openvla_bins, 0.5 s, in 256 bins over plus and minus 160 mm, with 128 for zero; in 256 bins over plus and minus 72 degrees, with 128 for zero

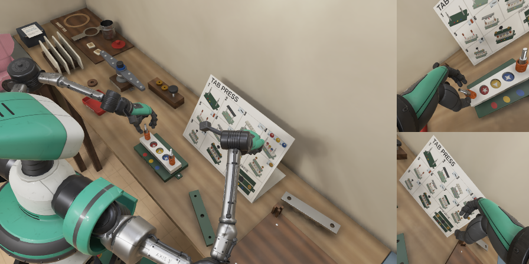R 136 72 994, 0 64 77, 53 -65 54, 38, tips 15 20 124, 23 73 125, 6 73 125, -10 40 66, -21 39 59. L -205 -17 1250, 2 67 74, -75 50 -43, 35, tips 15 -22 124, 24 -72 126, 7 -72 125, -10 -40 66, -21 -39 59. Base. Camera 1064, 0 -64 -77

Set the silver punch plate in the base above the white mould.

171 143 123 128 129 130 148 128 121 128 128 135 128 128 135 128 128 128 128 128 128 128 103 92 107 129 125 125 91 128 128 128 128 128 128 128 128 128 128 128 128 128 128 128 128 128 128
